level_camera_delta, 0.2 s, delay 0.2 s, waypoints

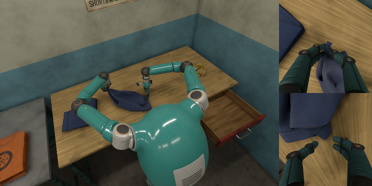R -14 1001 923, 0 100 1, -18 -1 98, 38, tips 0 -28 145, 12 27 146, -12 27 146. L -356 936 934, -19 91 38, 71 -14 69, 0, tips 0 10 146, 12 -4 147, -12 -5 147. Base. Camera 1871, -6 73 68, 100 8 0

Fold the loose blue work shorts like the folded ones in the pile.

R498508498500499500503t500499500i500502500m500502500 L500500500t500475486i500519490m500519490 B500500500
